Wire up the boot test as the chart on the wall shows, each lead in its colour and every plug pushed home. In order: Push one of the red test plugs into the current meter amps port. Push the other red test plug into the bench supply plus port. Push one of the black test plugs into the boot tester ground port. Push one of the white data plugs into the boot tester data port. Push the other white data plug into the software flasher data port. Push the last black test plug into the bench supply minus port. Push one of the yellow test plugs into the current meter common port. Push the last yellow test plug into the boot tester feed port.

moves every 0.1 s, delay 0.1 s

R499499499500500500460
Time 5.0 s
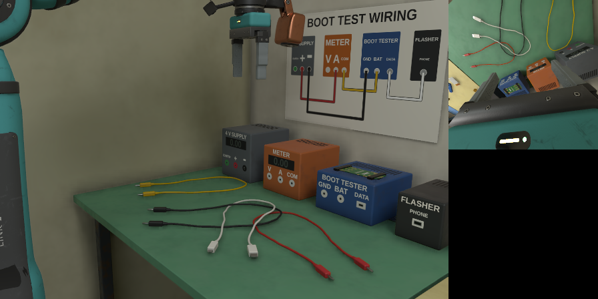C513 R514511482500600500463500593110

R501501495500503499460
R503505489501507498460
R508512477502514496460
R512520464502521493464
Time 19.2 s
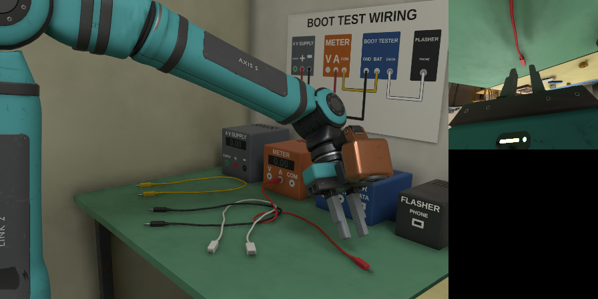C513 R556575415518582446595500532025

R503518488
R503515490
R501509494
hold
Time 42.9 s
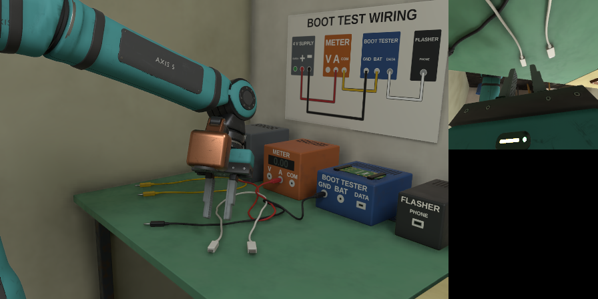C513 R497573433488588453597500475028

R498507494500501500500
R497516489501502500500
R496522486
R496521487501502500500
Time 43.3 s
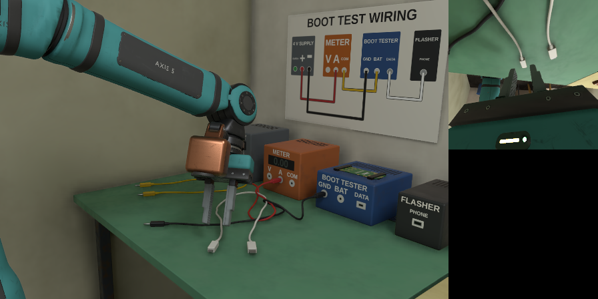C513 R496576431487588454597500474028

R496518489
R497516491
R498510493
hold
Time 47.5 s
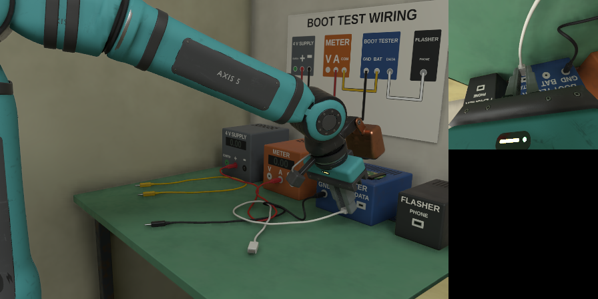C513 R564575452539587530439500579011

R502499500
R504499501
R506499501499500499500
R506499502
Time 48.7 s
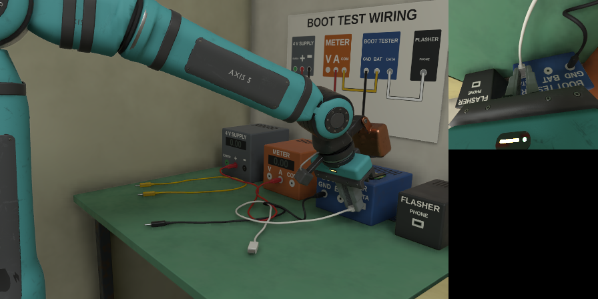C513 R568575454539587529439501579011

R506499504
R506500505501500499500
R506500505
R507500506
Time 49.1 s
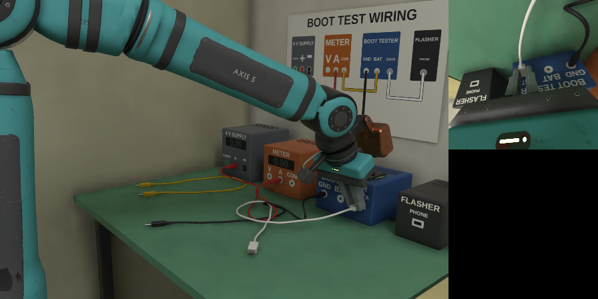C513 R569575455538588529439501579011

R508500507
R510500508
R500500500501500499500
R500500500501500498500
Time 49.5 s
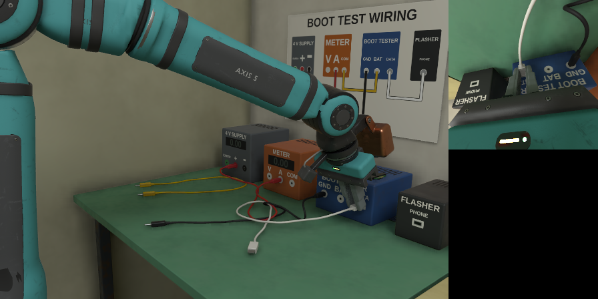C513 R569575455537589528439500579011

hold
hold
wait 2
R502500503502500498500
R504500504
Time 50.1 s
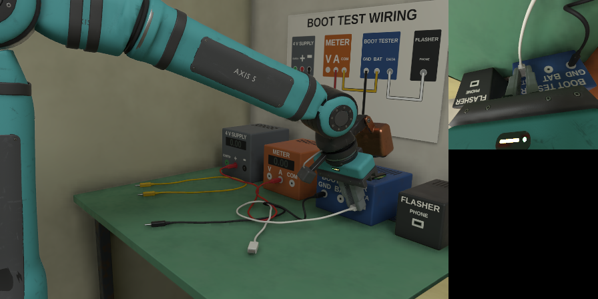C513 R569575455538588528439501579011

hold
hold
R502500502
R500500501501500499513
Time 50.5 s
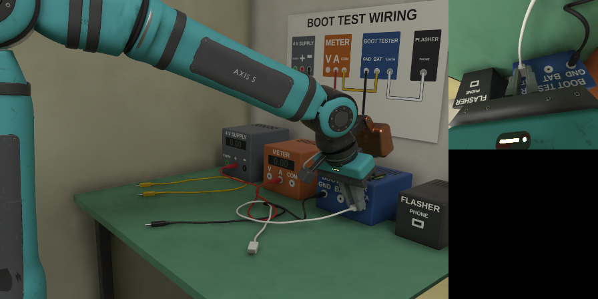C513 R569575455538588529439500579011

hold
R499499500
hold
R497496498
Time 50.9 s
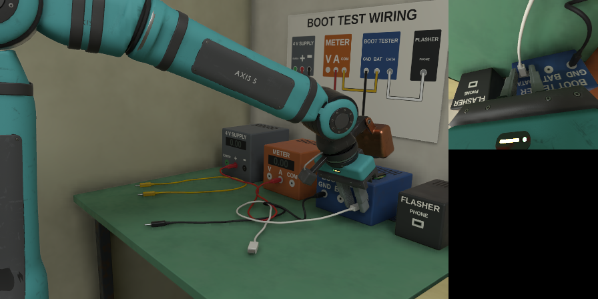C513 R570576456538588529439500579024

R493489495500502499500
R487479491500506499500
R478472487500516500500
R472472485500527500500
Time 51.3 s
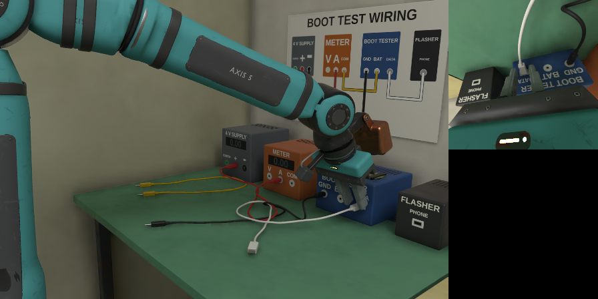C513 R568573454540587529441500581024

R469479485500536500500
R470485485500539500500
R470490486500542500500
R469492486500543500500
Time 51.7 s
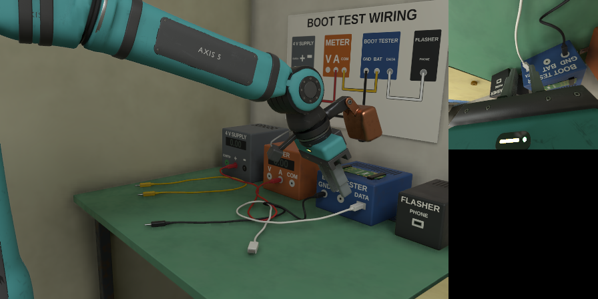C513 R558565449547587513474500596024

R467494486499546500500
R465495486499547500500
R464498486499548500507
R463499486500548500500
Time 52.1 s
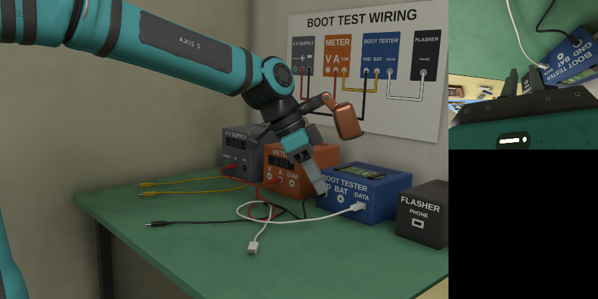C513 R547563445547587487526500597024

R462502486500549500500
R461503487500549501500
R460505488499549501500
R460507488499548501500
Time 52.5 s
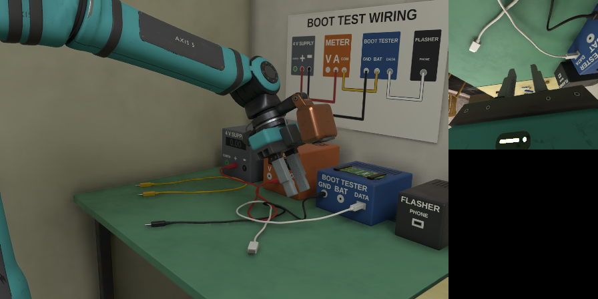C513 R535563440534587464574499567031

R461509488500547501500
R464511488500544502500
R470513489500539502500
R476515489500533502500
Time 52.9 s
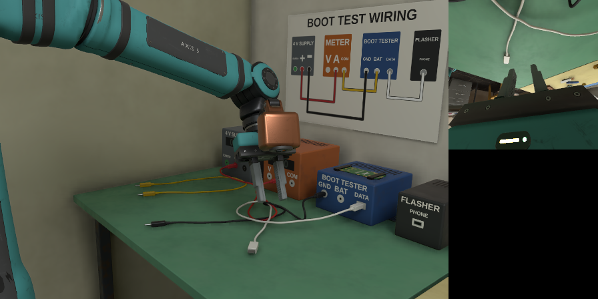C513 R522566436510587452598499517031

R483515490500525501500
R489514491500517501500
R494511493500510501500
hold
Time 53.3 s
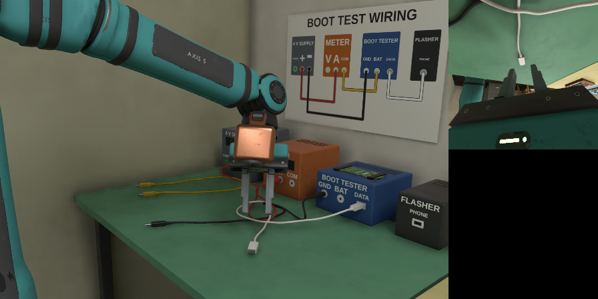C513 R515571433493587451599499484031

hold
hold
hold
R499508495501501500500
R498516490
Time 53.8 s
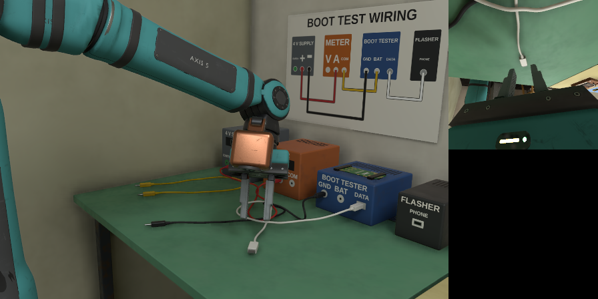C513 R514573432490587452598500480031

R497522486501502499500
R497521487501501499500
R497518489
R498515491
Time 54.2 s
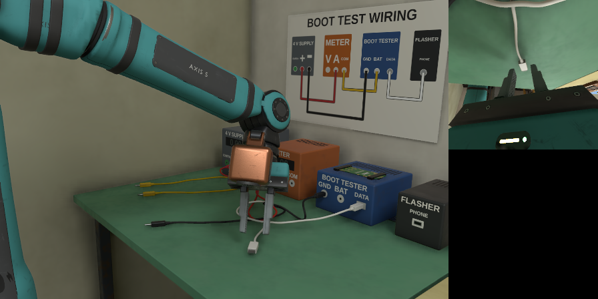C513 R514579428490587453598500479031

R498509494
R499504496
hold
hold
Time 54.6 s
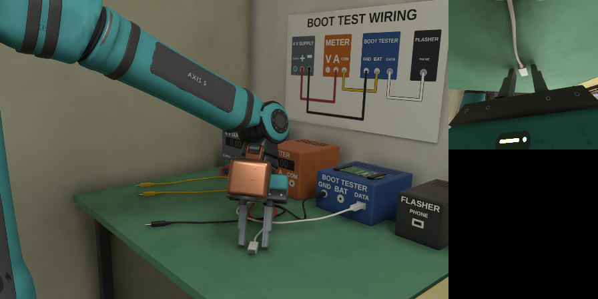C513 R513584426490588453598500479031

R499499500
hold
hold
R499499499500500500469
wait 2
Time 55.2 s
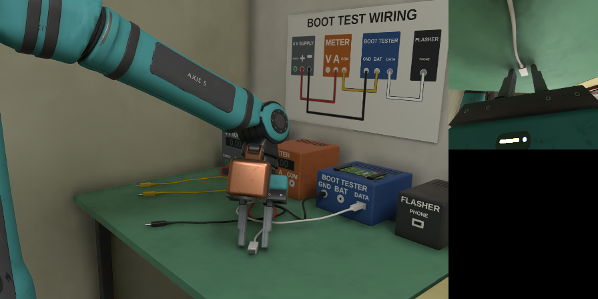C513 R513584426490588453598500479023

hold
R500495500500497500500
R501487500500492500500
R504474499500483500500
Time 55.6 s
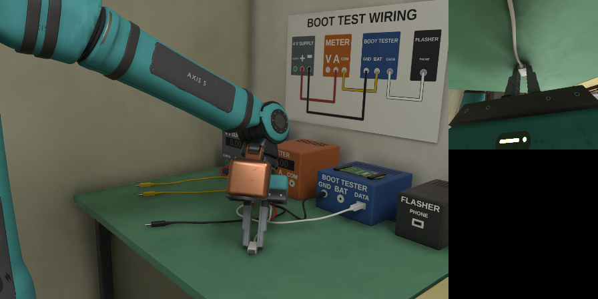C513 R513584426490588453598500479014

R509462498500473500500
R518458497500463500500
R530462495500456499500
R542470494500451499500
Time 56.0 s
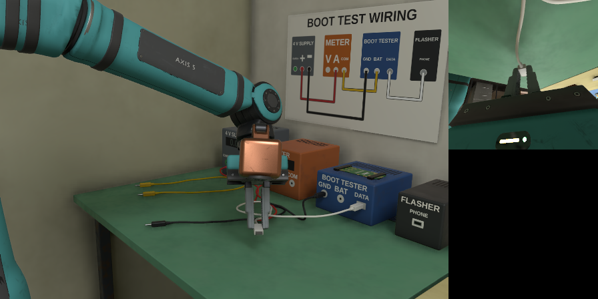C513 R516573426503588452600501507014

R551478493500449499500
R555484493500449499500
R557489493500449498500
R556493494500450498500
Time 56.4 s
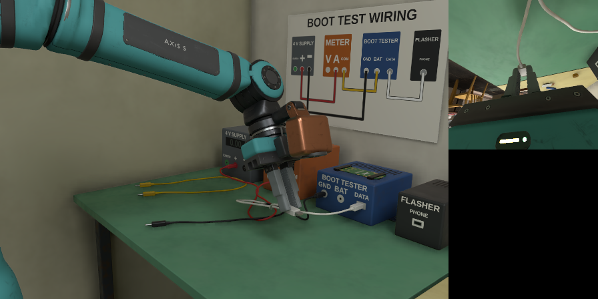C513 R532565424528588462579501561014

R553496495500451498500
R550499496500453498500
R547502496501456498500
R544504496501459498500
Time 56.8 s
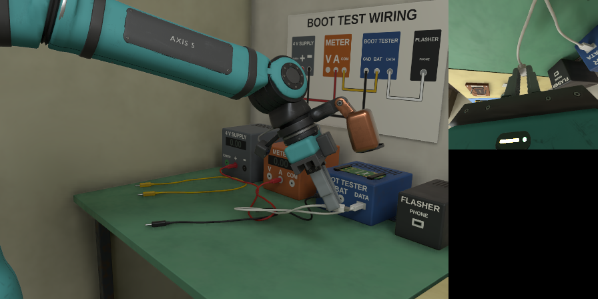C513 R551563422545588484532501595014

R542507497501461499500
R540509499501462499500
R538511502501464499500
R535513505501467499500
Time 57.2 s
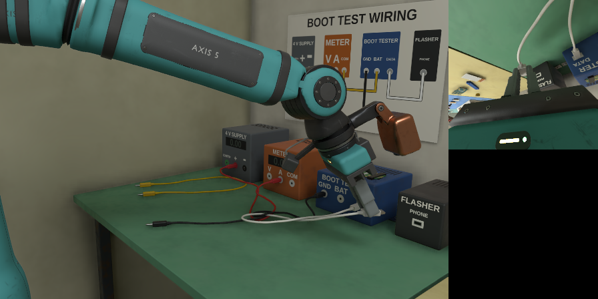C513 R566565421548588507484500599014

R531515509500472499500
R528517513500476499500
R522517514500481499500
R517515513501486500500
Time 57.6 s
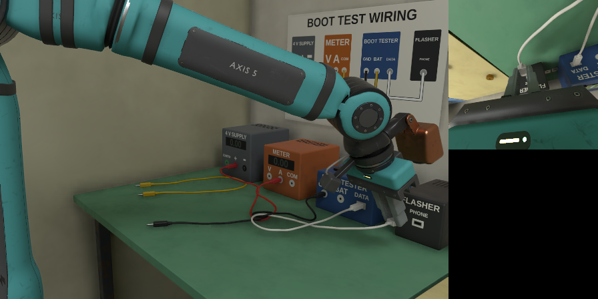C513 R577571424543587524451500587014

R510510509500492500500
R505505505500496500500
hold
R499499500
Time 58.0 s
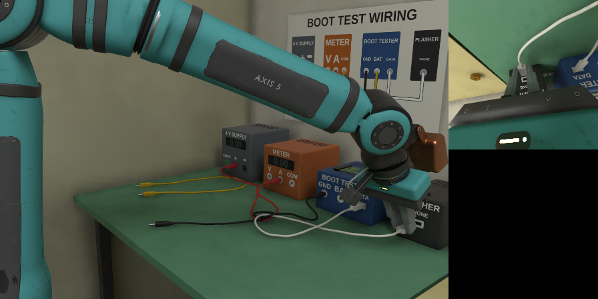C513 R582575427539587529440500580014

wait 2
R500499500
R502499501
R505498502501500500500
R506498503
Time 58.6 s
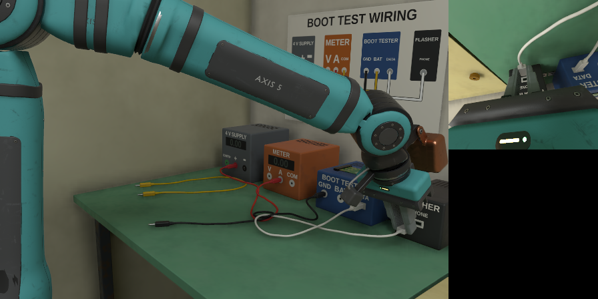C513 R582575427539587530440500580014

R506498503501500499500
R505498503
R504498504
R504498504
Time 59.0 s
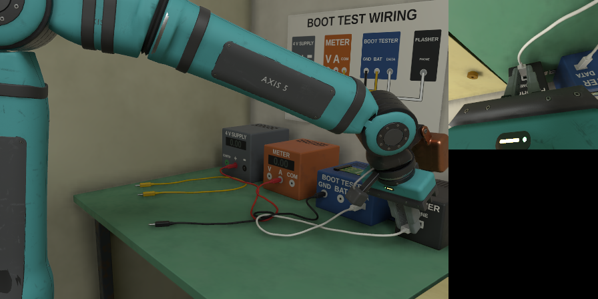C513 R585575428540587530440500580014

R504499504
R504499504
R504499504
R504499504
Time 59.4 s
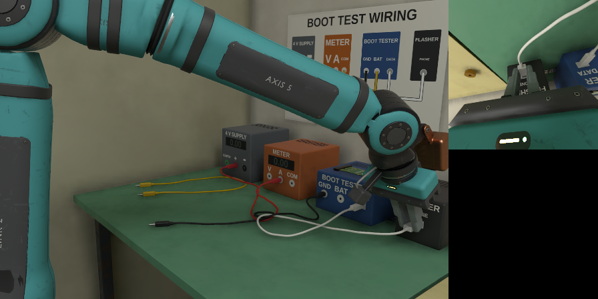C513 R586575429540587530440500580014

R505499505
R506499505
R507499506
R507499506
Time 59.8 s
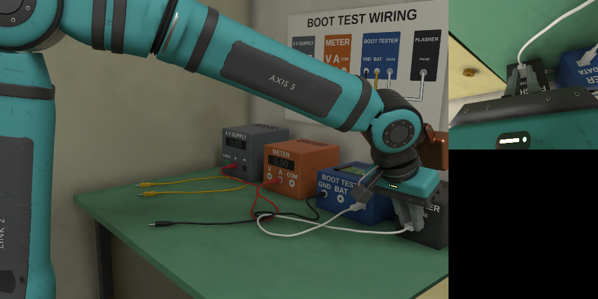C513 R587575430539587530440500580014

R507499506
R508500507
R499499501500500500500
R500499500501500498500
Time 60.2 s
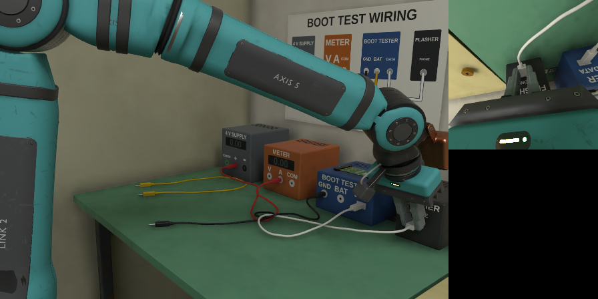C513 R588575431538588529439500579014

hold
hold
hold
hold
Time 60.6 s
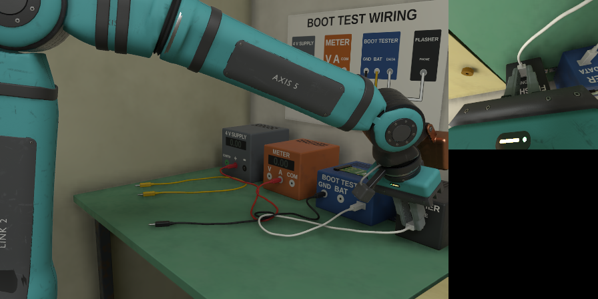C513 R588575431539587530439500579014

R501499502501500499500
R502500503
R503500504
hold
R504500504501500498500
hold
R503500503
hold
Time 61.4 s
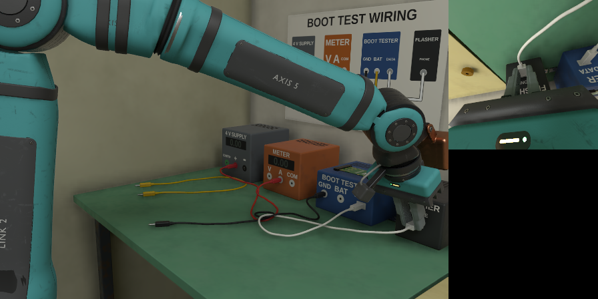C513 R588575431539587530439500579014

hold
R501500502
R500500501501500499513
R499500500
R499500500501500499500
R498498499
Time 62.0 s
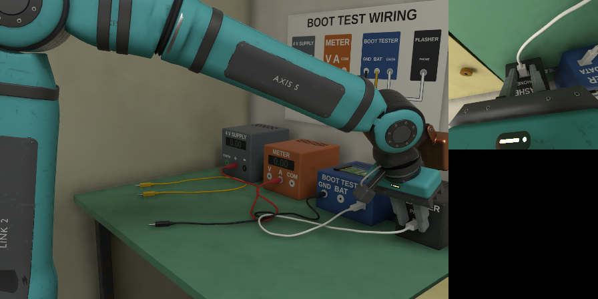C513 R588576431539587530439500579027

R497495499
R492487497501499499500
R484478496500496499500
R468471499501487499500
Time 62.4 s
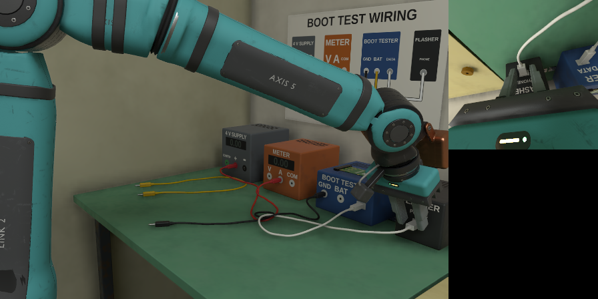C513 R587574430539587531439500579027

R453471506500476500500
R439476513501464500500
R431481519501457500500
R426485522502453500500
